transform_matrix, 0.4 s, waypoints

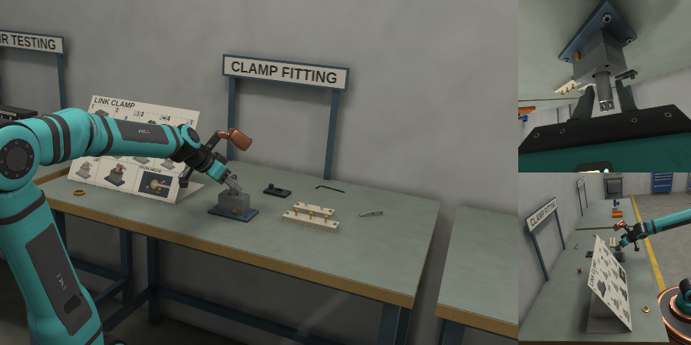R 556 -118 950, 62 -42 -66, 56 83 0, 38. Camera -683 -714 1482, 87 36 -34, 40 -91 5
matrix: -0.542 0.563 0.624 0.556 0.371 0.827 -0.424 -0.118 -0.754 0.002 -0.657 0.950; gripper: 0.038

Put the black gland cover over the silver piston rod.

matrix: -0.543 0.563 0.624 0.555 0.371 0.827 -0.423 -0.116 -0.754 0.001 -0.657 0.969
